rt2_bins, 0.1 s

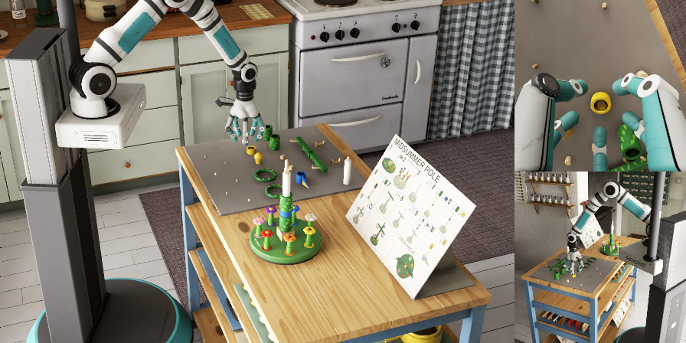R 481 324 870, 0 0 -100, 91 41 0, 60, tips 0 -38 146, 36 -12 147, 23 31 146, -22 31 146, -35 -11 146. Base. Camera 740 -1981 2073, -8 86 -50, 100 9 -1

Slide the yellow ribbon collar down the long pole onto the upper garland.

0 131 127 124 128 128 128 164 128 131 128 125 128 128 126 127 128 129 127 128 130 129 128 128 128 128
